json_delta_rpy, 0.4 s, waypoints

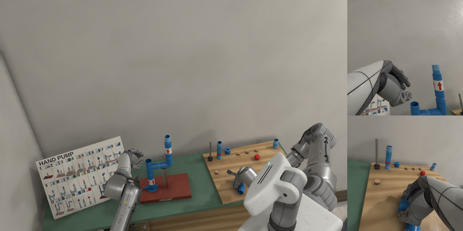R 542 -380 33, 28 15 -95, 46 -89 0, 27, tips 15 28 134, 25 72 135, 7 72 136, -11 44 69. L 764 31 299, 25 -76 -59, -76 22 -61, 12, tips 16 -37 134, 26 -64 135, 6 -65 135, -11 -44 71. Base. Camera -209 504 1300, 67 -46 -58, -60 -80 -6

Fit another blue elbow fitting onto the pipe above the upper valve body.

{"right": {"position": {"x": -0.2, "y": 0.9, "z": 19.6}, "rotation": {"roll": -0.1, "pitch": 0.6, "yaw": -0.5}, "grip": 0.12, "thumb": {"thumb_x": 2.5, "thumb_y": 23.8, "thumb_z": -7.2}, "index": {"index_x": -1.0, "index_y": -13.0, "index_z": -4.0}, "middle": {"middle_x": -1.0, "middle_y": -15.0, "middle_z": -6.0}, "ring": {"ring_x": 0.0, "ring_y": 0.0, "ring_z": -4.4}}, "left": {"position": {"x": 0.1, "y": 0.1, "z": 0.0}, "grip": 0.12, "thumb": {"thumb_x": -0.2, "thumb_y": 0.2, "thumb_z": 0.0}, "index": {"index_x": 0.0, "index_y": -0.2, "index_z": 0.1}, "middle": {"middle_x": 0.0, "middle_y": -0.2, "middle_z": 0.1}, "ring": {"ring_x": 0.0, "ring_y": 0.4, "ring_z": -0.5}}, "base": {"forward": 0.0, "left": -0.1, "turn_left": 0.0}}
